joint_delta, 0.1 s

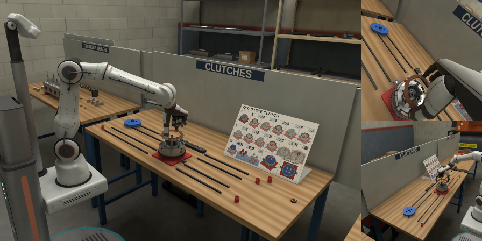R joints 34 2 109 22 65 -97, 544 -170 139, 0 1 -100, 90 44 1, 77, tips 21 0 176, 21 133 178, 9 64 89, -14 61 79, -31 59 72. Torso joints 389. Base. Camera -361 -1243 755, 62 69 -36, 75 -66 2

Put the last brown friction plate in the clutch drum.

R501510521524470488484t500510501i500492501m500500500r500500500l501499501 B500500500
